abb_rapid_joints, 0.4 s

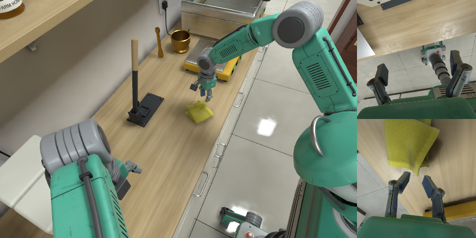R joints 137 14 -4 92 -11 -44 -63, 543 -410 70, 1 1 -100, 85 -53 0, 30. L joints 153 16 39 83 -29 -84 35, 496 188 349, 0 0 -100, 0 -100 0, 116. Torso joints 239. Base. Camera 291 241 828, 32 -50 -80, -87 -48 -4
T_ROB_R: MoveAbsJ [137.4,14.4,-4.2,92.1,-10.5,-43.8,-63.1], vmax, fine, tool0;
T_ROB_R: g_MoveTo 29.7;
T_ROB_L: MoveAbsJ [152.7,15.8,38.9,83.2,-28.8,-84.0,34.8], vmax, fine, tool0;
T_ROB_L: g_MoveTo 116.0;
Set_torso [238.9];
Set_base [0.0,0.0,0.0];

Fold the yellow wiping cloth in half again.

T_ROB_R: MoveAbsJ [137.4,15.1,-3.6,92.4,-11.9,-43.7,-65.7], vmax, fine, tool0;
Set_base [0.0,-0.1,0.0];
